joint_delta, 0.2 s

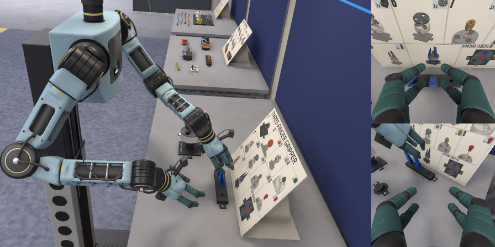R joints -38 30 17 123 68 -49 43, 388 -276 138, 62 46 -64, 60 -80 0, 60, tips 19 -38 131, 19 38 131, -19 38 131, -19 -38 131. L joints 37 -8 -65 69 -2 -77 155, 522 -91 111, 57 0 -82, 0 -100 0, 28, tips 18 22 131, 19 -22 131, -19 -22 131, -19 22 131. Torso joints 872. Base. Camera 341 -1059 837, 2 87 -50, 100 1 6

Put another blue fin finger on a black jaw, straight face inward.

R500500500500500500500499t500500500i500500500m500500500r500500500 L490494495464489535510499i500500500m500501500r500500500 B500500500
